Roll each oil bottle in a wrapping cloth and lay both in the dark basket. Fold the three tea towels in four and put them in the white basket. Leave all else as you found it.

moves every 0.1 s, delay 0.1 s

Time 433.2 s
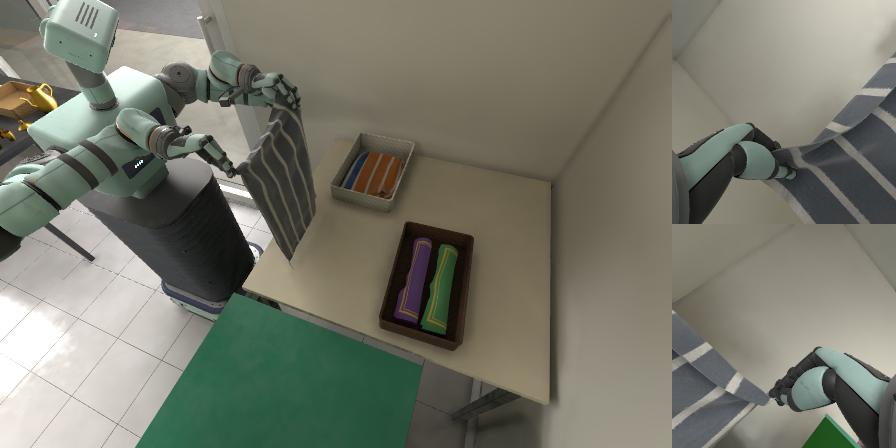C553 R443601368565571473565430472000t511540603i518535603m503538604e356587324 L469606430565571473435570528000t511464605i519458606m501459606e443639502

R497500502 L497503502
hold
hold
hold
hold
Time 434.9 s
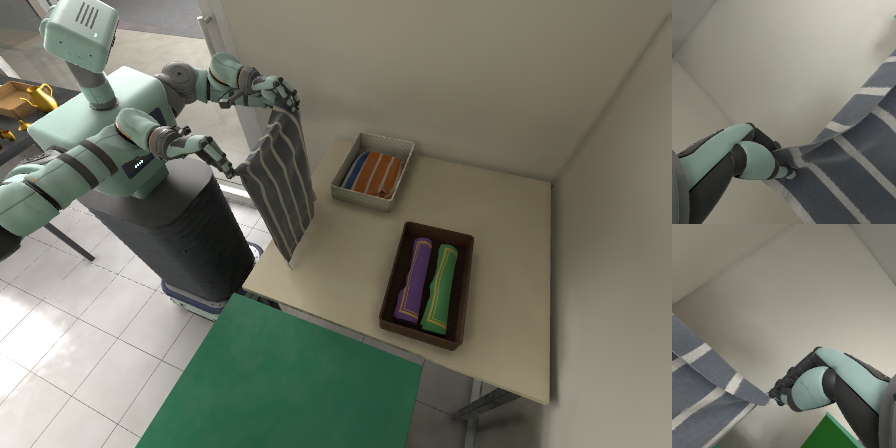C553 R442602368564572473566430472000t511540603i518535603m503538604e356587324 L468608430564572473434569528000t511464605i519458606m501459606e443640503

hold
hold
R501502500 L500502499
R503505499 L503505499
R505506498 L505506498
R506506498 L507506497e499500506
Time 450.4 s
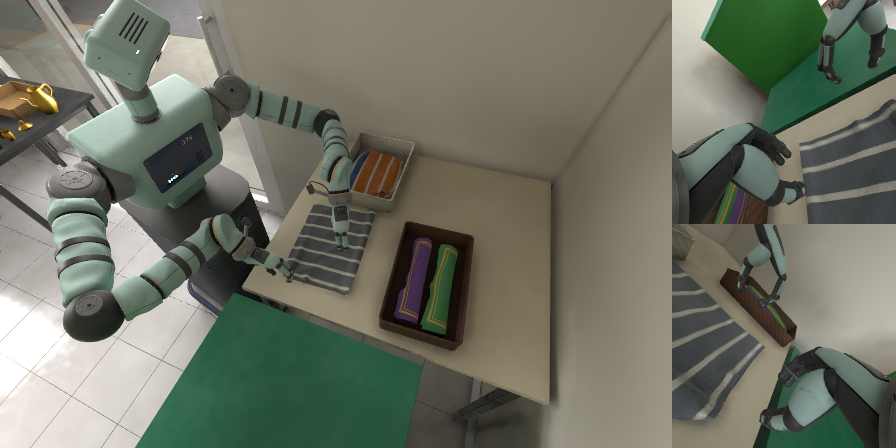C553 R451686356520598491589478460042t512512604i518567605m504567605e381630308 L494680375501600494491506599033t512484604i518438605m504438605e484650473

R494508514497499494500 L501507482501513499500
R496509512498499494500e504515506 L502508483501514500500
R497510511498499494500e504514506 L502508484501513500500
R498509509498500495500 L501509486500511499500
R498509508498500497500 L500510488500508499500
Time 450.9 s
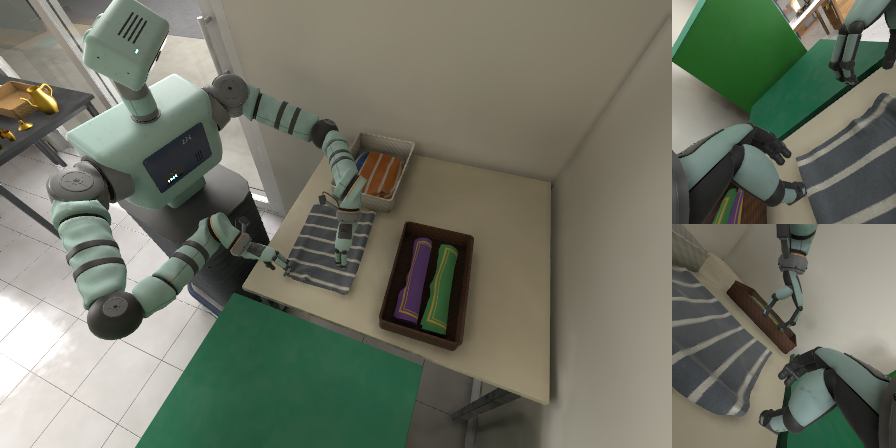C553 R449691363531594487587466463043t512512604i518567605m504567605e384640312 L495685365499600496517504598034t513484604i518437605m504438605e483651459

R498509508499500497500 L500510489500507500500
R499509507499500497500 L501512489500506500500
R499510506499500498500 L501513489500506499500
R499510506499500498500 L500514491500507499500
R499510505499500497500 L499515493500507499500
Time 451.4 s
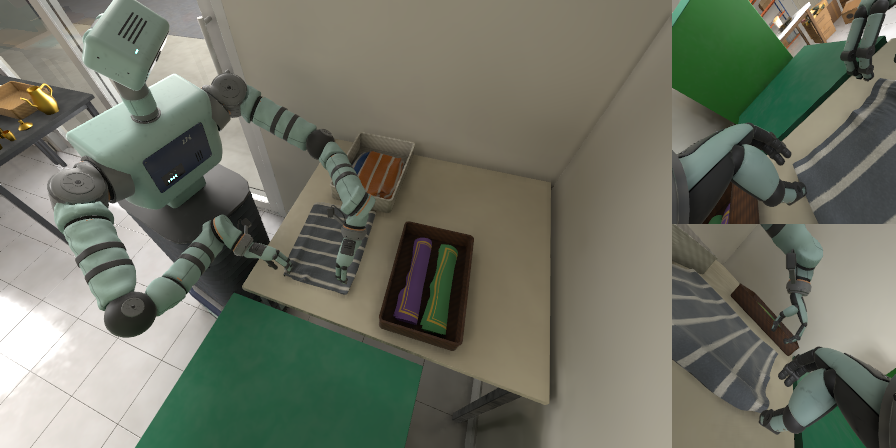C553 R449697367536592485585461464043t512511604i518567605m504567605e385647316 L495692358499600497531503595034t513484604i518437605m504438605e479652449

R499509504499500497500e502505504 L499514494500506499500
R499505502 L499508497
L499501500500501500500
hold
hold
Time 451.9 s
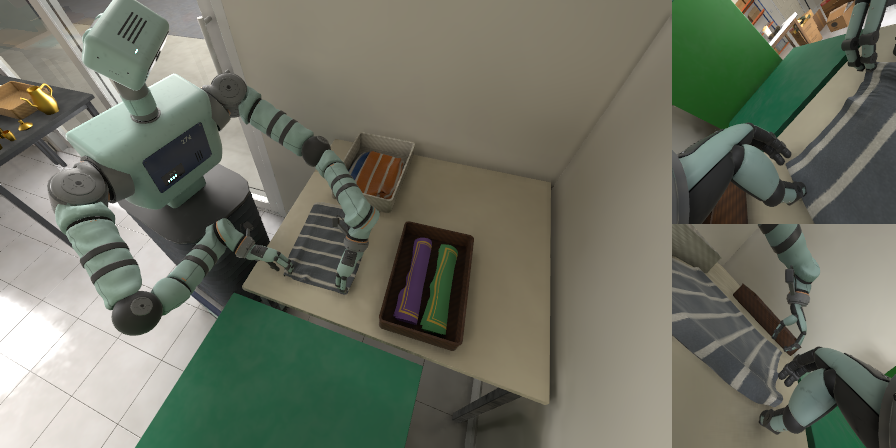C553 R449701368539590484583457465043t512511604i518567605m504567605e385651318 L496699356499600497539503592034t513484604i518437605m504438605e476653443

hold
hold
R500499501498500496500 L500500500
R499499501497500493500 L501502499501500500500
R499499500497500492500 L501502499
R499499500496500491500 L501501500
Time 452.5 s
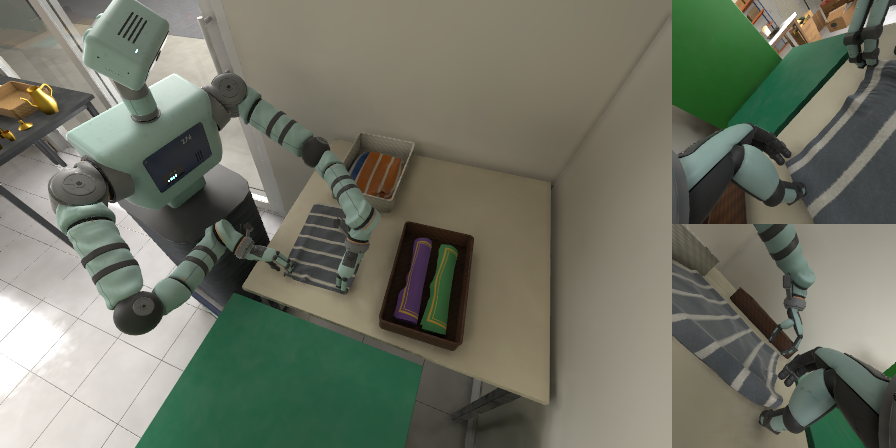C553 R449701368545587481580451466043t512511604i518567605m504567605e385652318 L496699355499600498539503592034t513484604i518437605m504438605e476653442

R500499500496500491500 L500501501
R500499501497499492500 L500502501
R502499500498499495500t500499500 L500502500
R505500499499500498500 L499502500
R508500497e507495501 L499502501
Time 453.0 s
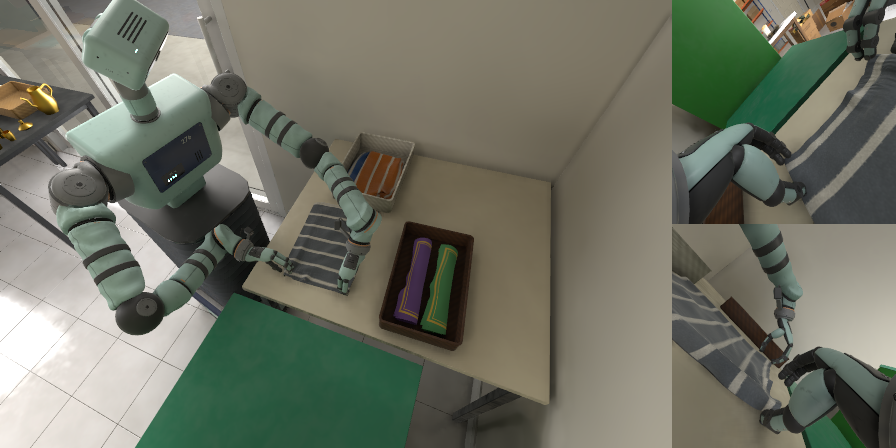C553 R450701368556580477574439469042t512512604i518567605m504567605e383656319 L497701355499600498539502592034t513484604i518437605m504438605e475653441

R509499496500500499500t501498501e508493500 L499501501
R510499496t501497501e507493501 L500501501
R511499496499500499500 L499501500
R509500497t500496500 L499500500
R508500497 L499500501
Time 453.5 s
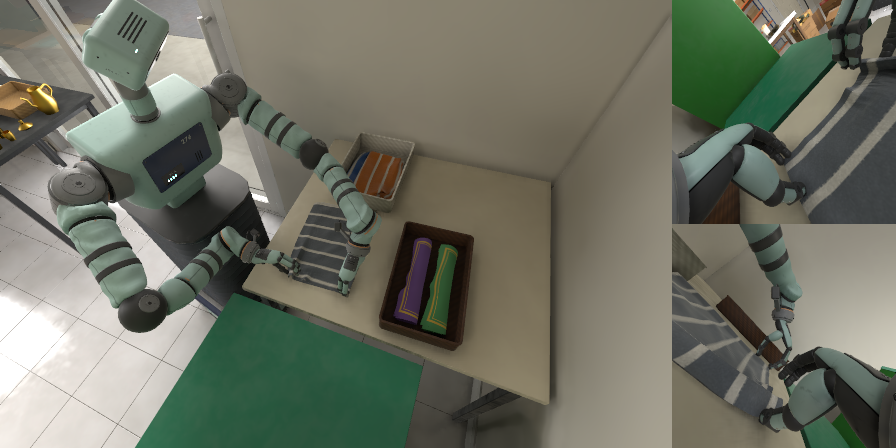C553 R456700366557579476573438470042t513513605i518567605m504567605e386653320 L497703355499600498539502592034t513484604i518437605m504438605e475653440

R508500497 L499500501
R508500497t500496500 L499501501
R508500497t500495500
R508500497 L499500501
R507500497t499496500
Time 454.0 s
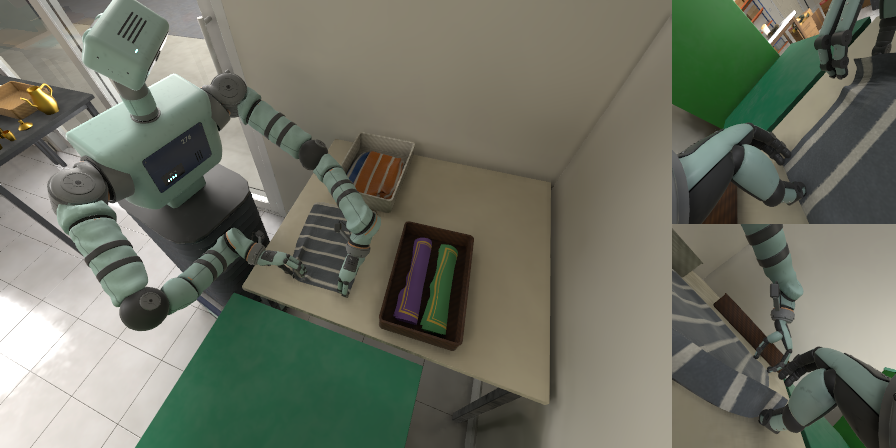C553 R460700364557579476573438470043t513512604i518567605m504567605e388651320 L497704355499600498539502592034t513484604i518437605m504438605e474654440

R507500498t499496500e506495502 L499500500
Re505496502
hold
L499499501
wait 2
R500501500502500505500t500501501i500498501m500497500
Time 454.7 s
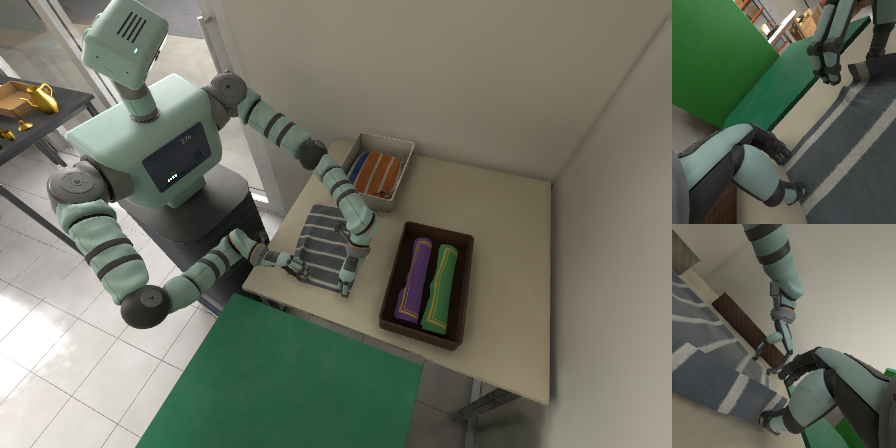C553 R462700364557579476573438470044t512511604i518567605m504567605e389650320 L497704355499600498539502592034t513484604i518437605m504438605e474654440

R501502500505500510500t500505500i500495500m500495500
R501502500505500512500i500495500
R500502499505500513500t500504500i500495500m500495500e507484497
R500501499505500513500t500503500i500496500m500495500
R500501500505500513500t500503500i500496500
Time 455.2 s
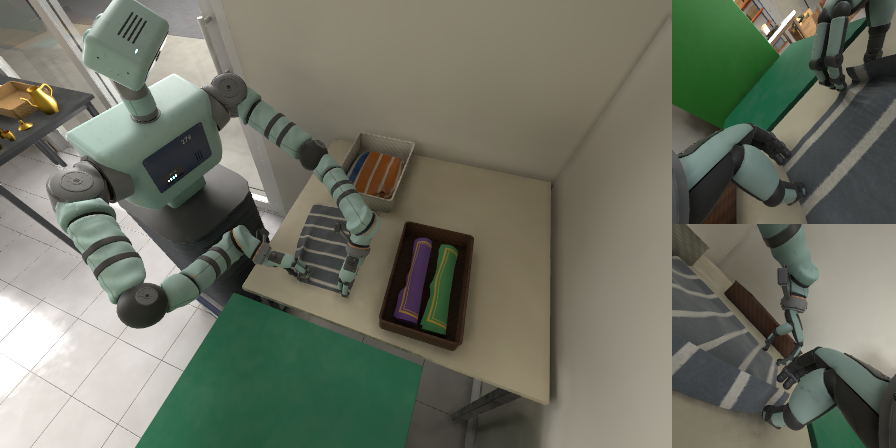C553 R462702363540590483583456465031t513518604i518562605m504561605e391645319 L497704355499600498539502592034t513484604i518437605m504438605e474654440

R500501501505500512500i500498500m500499500
R500500501505500511500t501513497i500491498m500496498e506485500 Li500499500
R500500500505500511500t502522493i500484495m500492497
R501500500504500511500t502522492i499485495m500491497
R500501500504500511500t501510497i499492498m500495499
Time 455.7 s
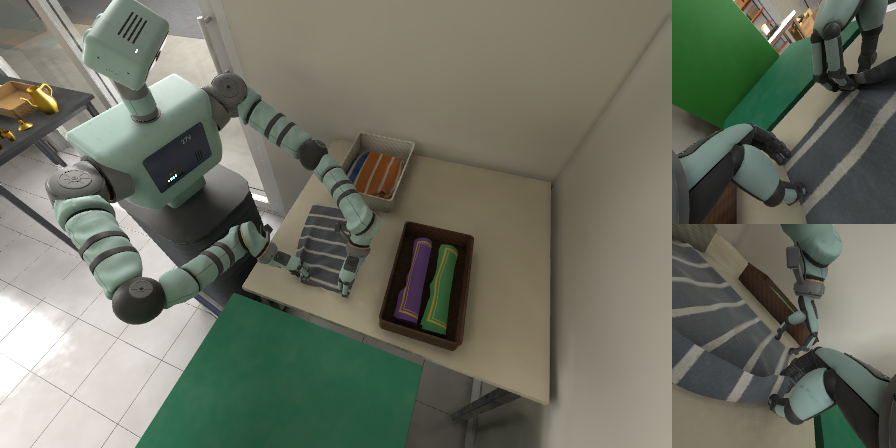C553 R462704364519598492590479462004t514534600i518549602m504553603e394637318 L497704355499600498539502592034t513484604i518437605m504438605e474654440

R500501500504500511500t500500501i500498501m500498501
R500500500503500507500t500497502i500500501m500500501
Rt500497502
Rt500497502i500501501m500500501
Rt500497501
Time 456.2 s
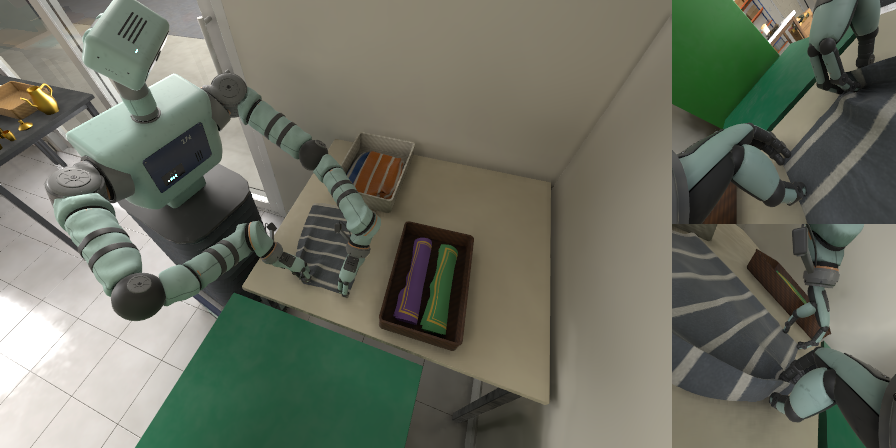C553 R462704364507600497592493462005t513532602i517548604m504551604e396633318 L497704355499600498539502592034t513484604i518437605m504438605e474654440

Rt500497501i500501501 Li499500500
hold
Rt500506499i500496499m500497500 Lt500495500i500505500m500505500
Rt502519492i500488495m500493497 L500499501
R498499501t504530484i499481490m500488495 L500499502i501505500m500505500
Rt504530482i499480490m500488495 Lt500496500i500505500m500505500
Ri498480490 L499499502t500496500i500505500m500505500
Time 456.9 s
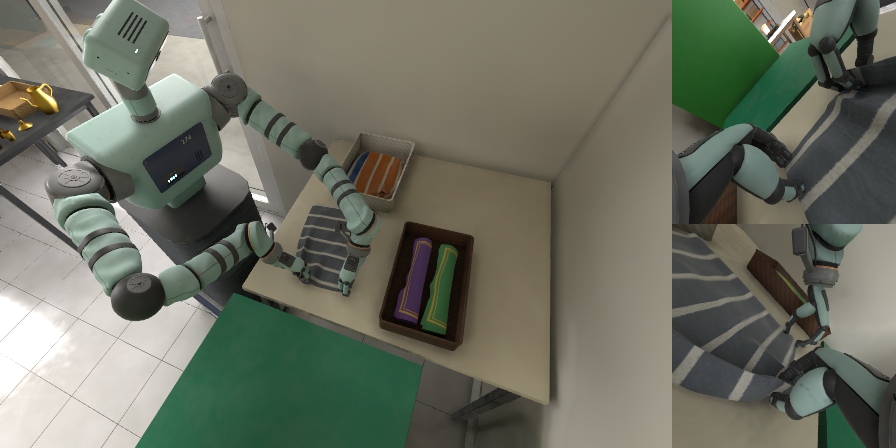C553 R462704364507600497592493462001t514534603i518546603m504548604e396633318 L497704355499600498539502592026t513481604i518441605m504442605e474654440

R499499500500500501500t504530481i498480489 L499499502t500496500i500505500m500505500
Rt505531481i499479489m501488495 L499499502t500495500i500505500m500505500
Ri498478488m501487494 L500499502t500495500i500505500m500505500
R499499501t505532480 L500500502t500495500i500506500m500505500
Rt505533480 L499500502t500495500i500506500m500505500
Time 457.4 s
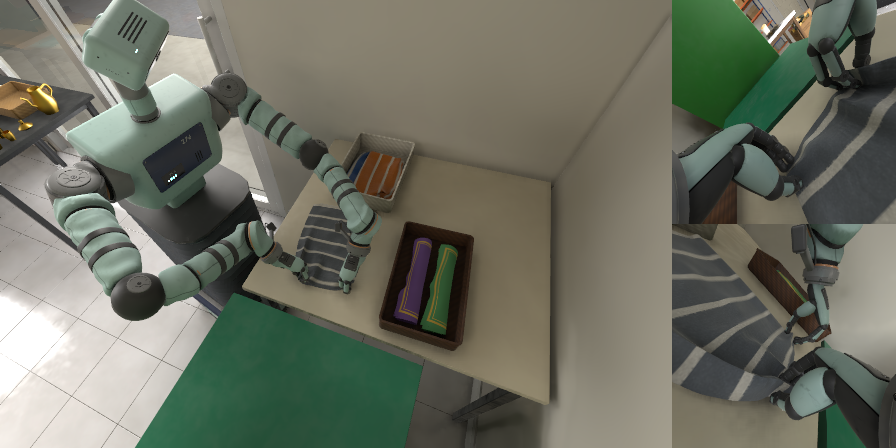C553 R462704364506600497592493462000t513534603i517546604m501546604e396633318 L497704356499600498539502592014t513476605i518448606m504450605e475654441

Ri498477488 L499500503t500495500i500506500m500505500
R499499501 L500500503t500495500i500507500m500505500
R498499501i498477487m504488494 Lt500495500i500507499m500505500
R498499500501500501500t505534479 L500500502t500494500i500508498m500506500
Ri498477487 Lt500493499m500506499
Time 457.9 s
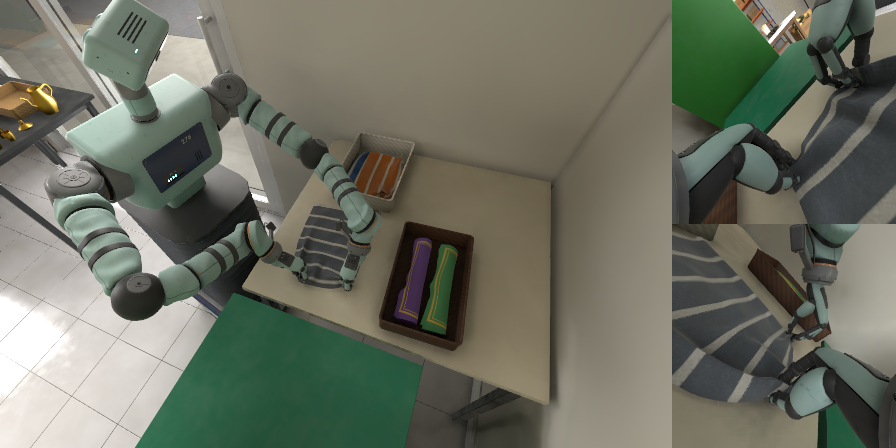C553 R461704364506600497592493462000t513533603i518545605m501545604e396633318 L497704356499600498539503592003t513471605i518455606m504456606e475654441

Rt505535479 L499500502t500490497i499508497m500504498
Lt501481493i498513495m500507496
R499499501 L500501502t502474489i497517492m501510494
Ri498476486m504487493
hold
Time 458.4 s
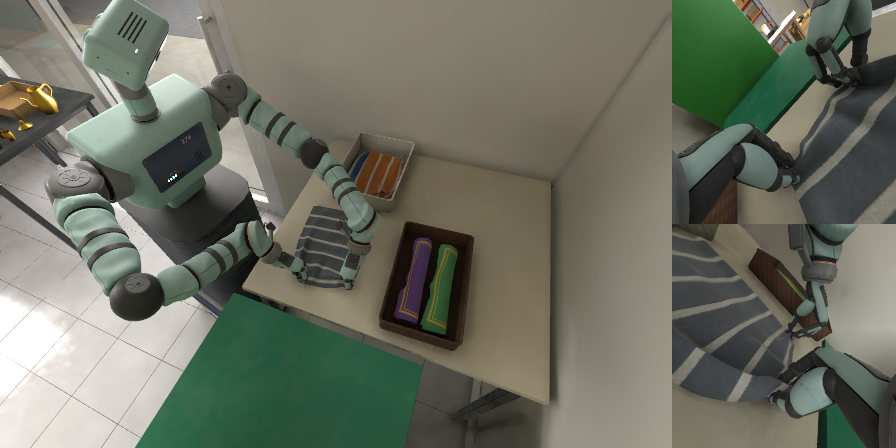C553 R461704364505600498592494462000t513533603i518545605m501545605e395633318 L497704357499600498539502592000t513470606i519457606m503458606e475654442

L499500501
R500499500t505535478 L498499501
R500497500 L498497501
R501494501 L498495502
R501491502 L498491502
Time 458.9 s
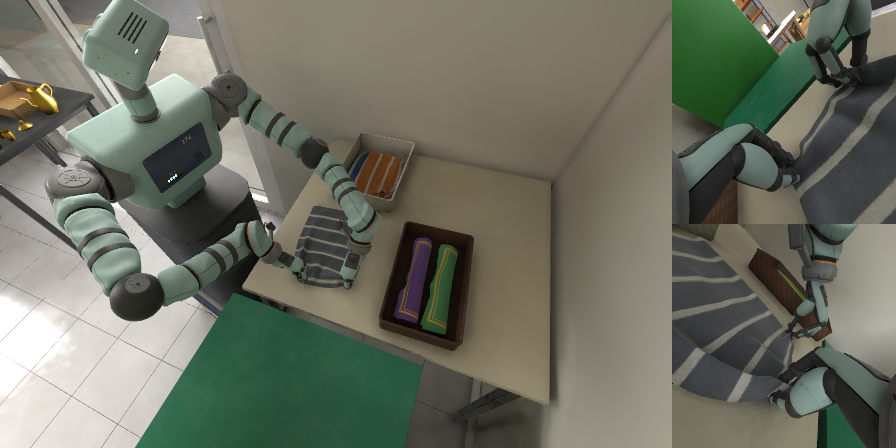C553 R461704364505600498592495462000t513533604i518545605m501545605e395633318 L497704357499600498539502592000t514470605i519457606m505458606e475654442

R501488503 L497488502
R501486503e504490501 L498487502
R501484504e505488502 L498485502
R502481505 L499482503
R502483505 L499484503
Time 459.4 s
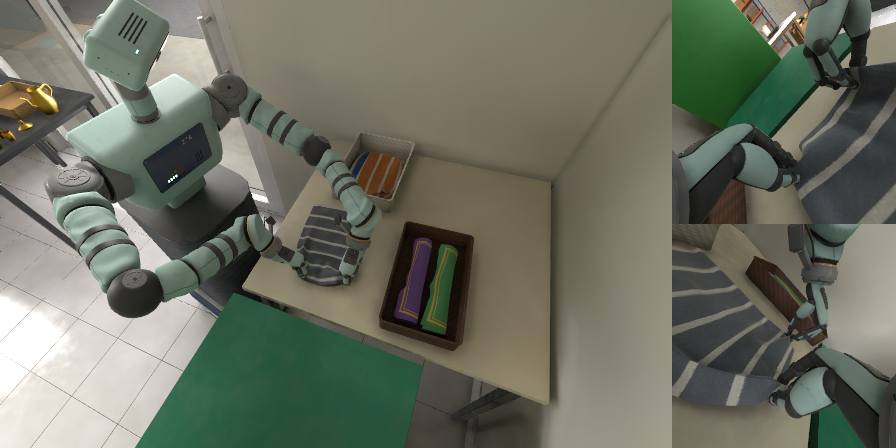C553 R462698365505600498592494462000t513533604i518545605m501545605e397628318 L497698357499600498539502592000t514470605i519457606m505458606e477653444

R501491503 L499491502
L499496501
R499499501
hold
R499495502 L499495501500499500500
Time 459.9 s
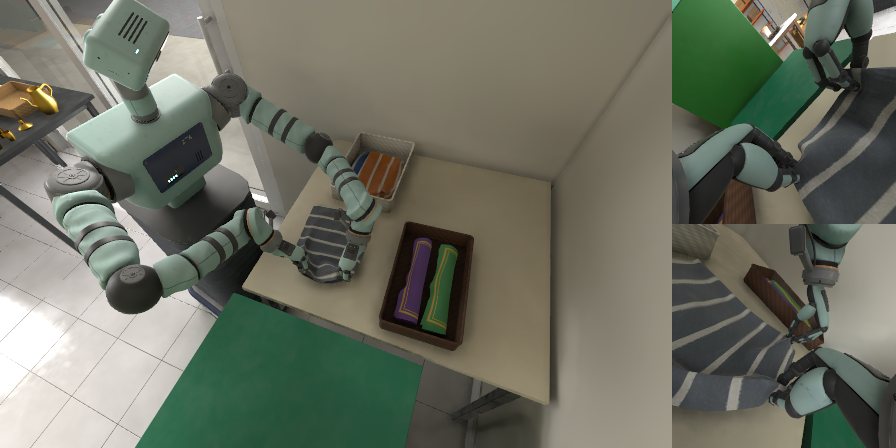C553 R463694366505600498592495462000t513533604i518545605m501545605e398626319 L497695358499600498539502592000t514470605i519457606m505458606e478652446

R499488504500498500500 L500489503500498500500
R499483507 L501483505500497500500
R500480508500497500500 L501481506500497500500
R501479508500497500500 L502481507500498500500
R501478508500497500500 L503480508500498500500
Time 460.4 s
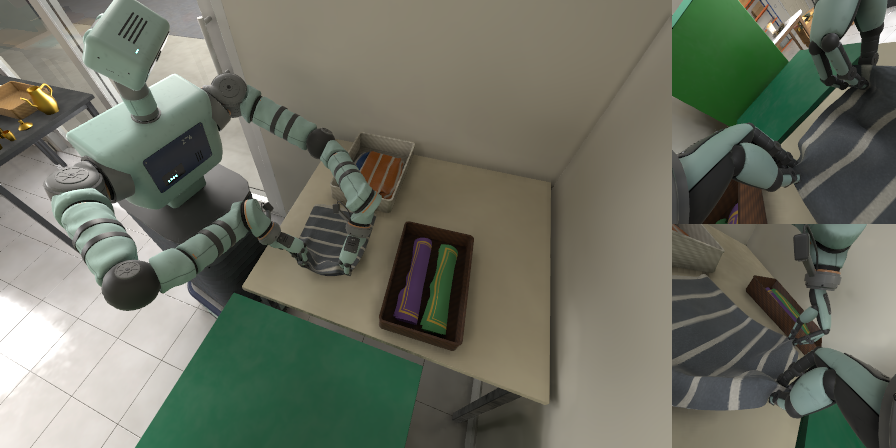C553 R463687369505600498594495465000t513533604i518545605m501545605e398622319 L498688360499600498535502594000t514470605i519457606m505458606e480650448

R502478509500497500500 L503479508500497500500
R502476509500498500500 L503478508500497500500
R502476509500498500500e504483505 L504477510500497500500
R502475510500497500500 L504476510500498500500
R503474511499497499500 L504475511500498499500
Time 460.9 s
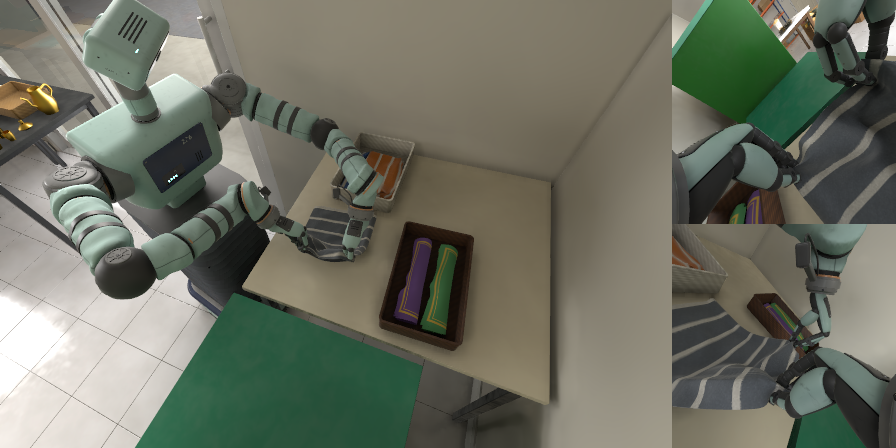C553 R465675374505600498595494470000t513533604i518545605m501545605e400614321 L501676365499600498530503595000t513470605i519457606m505458606e484645454

R504473512499497498500 L505475513499497498500
R505471513498496496500 L506473515498496497500
R506469514498496496500 L507471518498496496500
R507468515498496496500 L508470520498497496500
R508467516498497496500 L509469521498497496500
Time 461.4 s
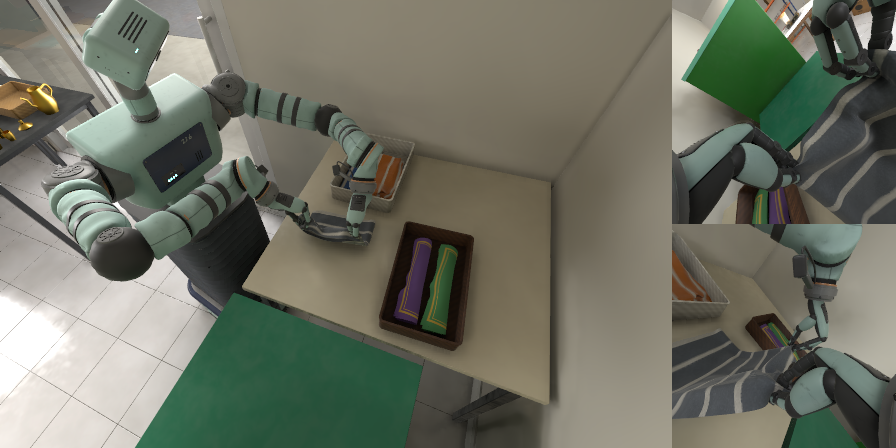C553 R469659381511599496597489477000t514533604i518545605m501545605e403604324 L505662373505600495524504597000t513470605i519457606m505458606e487639462

R508467515498497495500 L509469520499496496500
R508467512498496495500 L509469518499496496500
R507467509498496496500 L508469515498497496500
R506468506498496496500 L506469511498497496500
R505470502498495495500 L505470507497495495500
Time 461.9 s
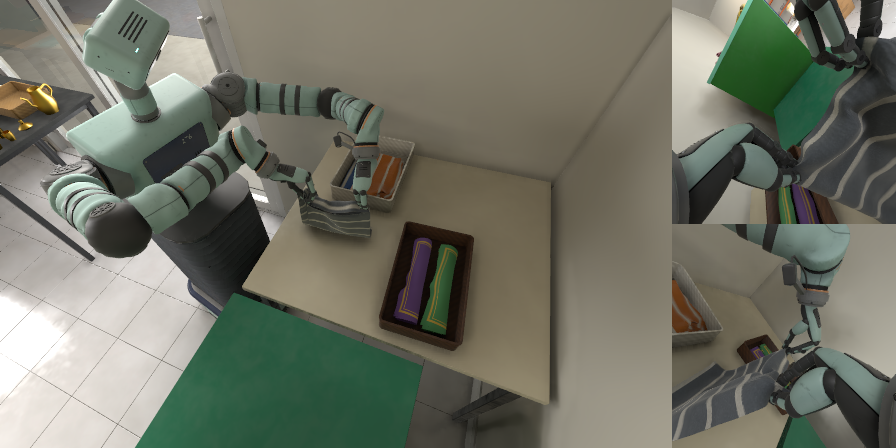C553 R474642388519598493597480484000t514533603i518545605m501545605e405595330 L511646382513599492518506598000t513470605i519457606m505458606e490631472

R505471498496493494500 L504472503496493495500
R505472495495492494500 L504473500495491495500
R506473493494491494500 L505473499494491494500
R508473492494490494500 L506473499494491494500
R510473490494491494500 L507474499494491494500
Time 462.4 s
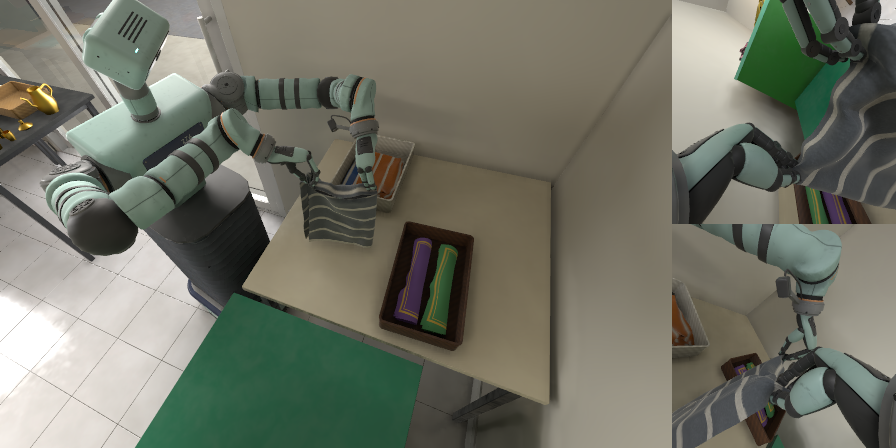C553 R478627386530595488595470501000t514534603i518546605m501545605e402591329 L515631383525596486504514599000t513470605i519457606m505458606e490624475

R510475487494491494500 L508474498494491494500
R511475485494491494500 L509474497494491494500
R512475482494491494500 L509475496494490494500
R512475480495491494500 L510475496494490494500
R512476478494490494500 L511475496494491494500
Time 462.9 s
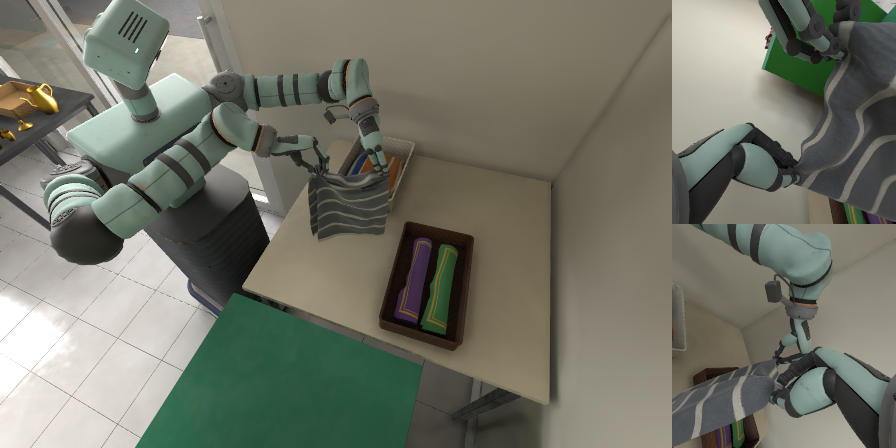C553 R486613377542589483590461521000t514534603i518546605m501545605e398591324 L521618382537591481489525596000t513470605i519457606m505458606e491620475

R512477475494490494500 L511476495494491494500
R509481479495493495500 L509481496495492495500
R504490489498497497500 L503489498
hold
hold
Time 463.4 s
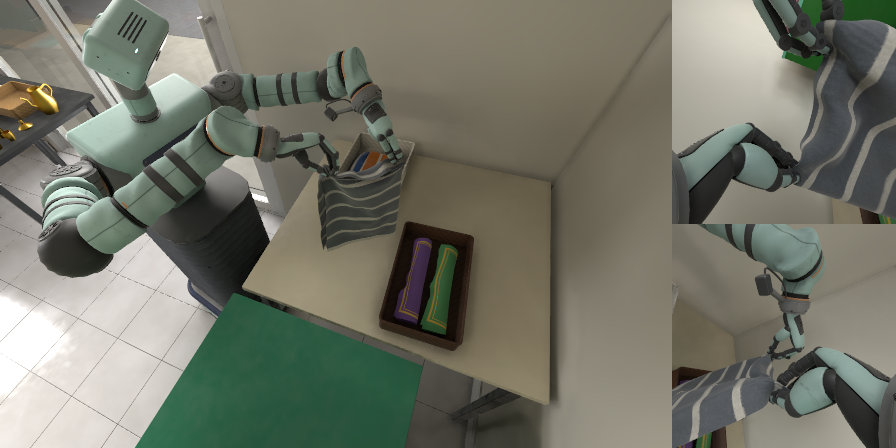C553 R491605368551584483583457534000t514534603i518546605m501545605e394592320 L526609380546586479479534592000t513470605i519457606m505458606e491616472

hold
R498499500
hold
R497499500 L498499499
hold
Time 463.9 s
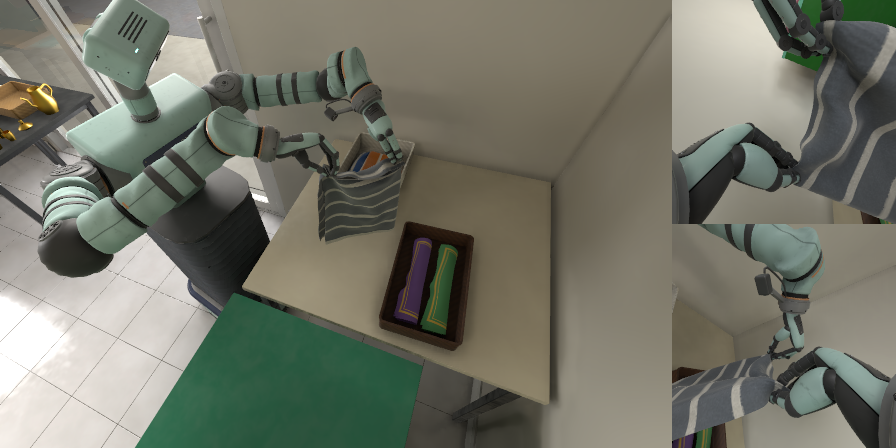C553 R491605368551584483583457534000t514534603i518546605m501545605e394592320 L526609380546586479479534592000t513470605i519457606m505458606e491616472

hold
hold
hold
hold
hold
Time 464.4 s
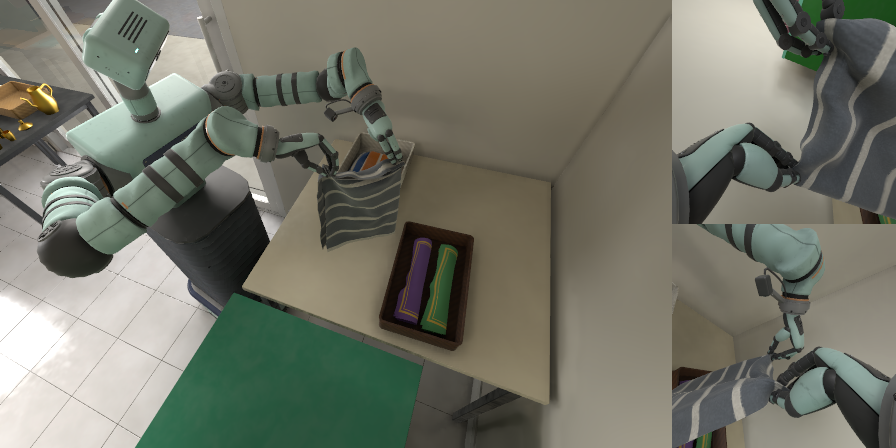C553 R491605368551584483583457534000t514534603i518546605m501545605e394592320 L526609380546586479479534592000t513470605i519457606m505458606e491616472

hold
hold
hold
hold
hold
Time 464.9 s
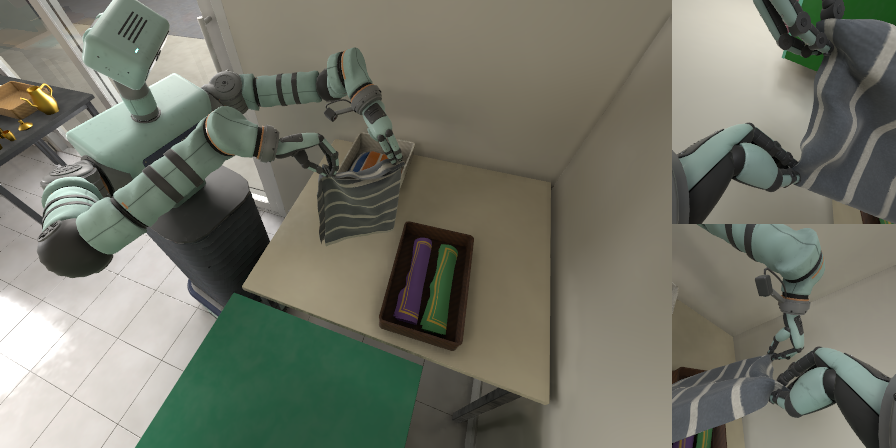C553 R491605368551584483583457534000t514534603i518546605m501545605e394592320 L526609380546586479479534592000t513470605i519457606m505458606e491616472

hold
hold
hold
hold
hold
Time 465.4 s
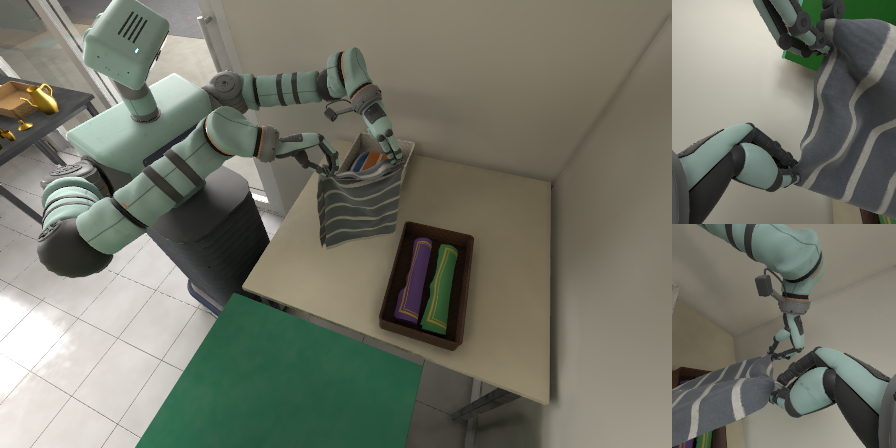C553 R491605368551584483583457534000t514534603i518546605m501545605e394592320 L526609380546586479479534592000t513470605i519457606m505458606e491616472

hold
hold
hold
hold
hold
hold
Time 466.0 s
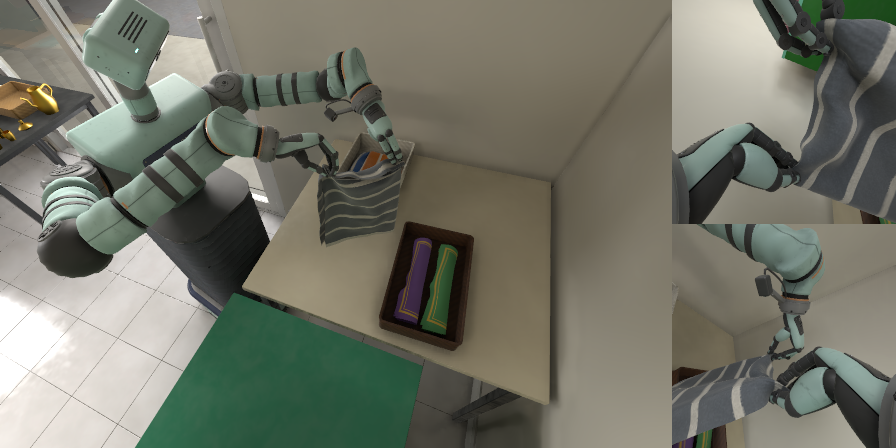C553 R491605368551584483583457534000t514534603i518546605m501545605e394592320 L526609380546586479479534592000t513470605i519457606m505458606e491616472

hold
hold
hold
hold
Le500507495
Le500517487
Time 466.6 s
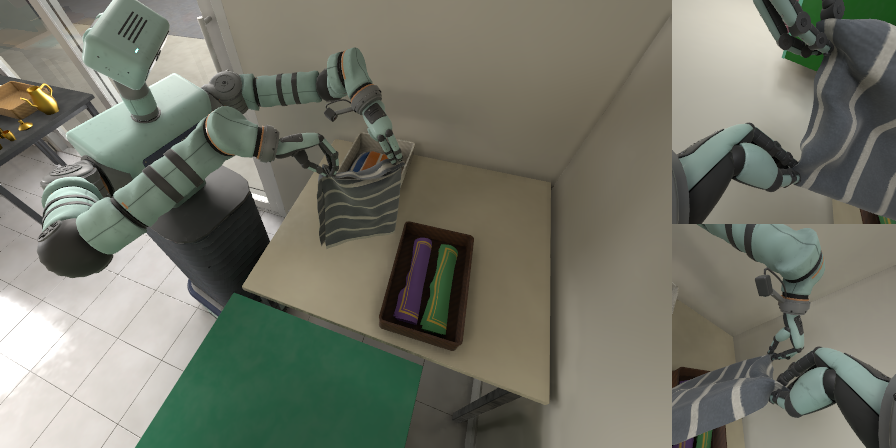C553 R491605368551584483583457534000t514534603i518546605m501545605e394592320 L526609380546586479479534592000t513470605i519457606m505458606e491616472

Le499525479
Le497528474
Le495527472
Le493524472
R498498500
